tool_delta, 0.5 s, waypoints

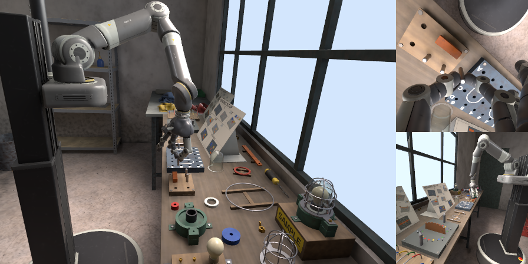R -58 420 913, -5 100 5, -71 -7 70, 4, tips 0 -14 176, 30 98 175, 0 13 178, -30 99 175. Base. Camera 531, 2 32 95, 100 -6 0

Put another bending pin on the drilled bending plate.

R418580511500499505496t500511495i500496502m500484493r500496502
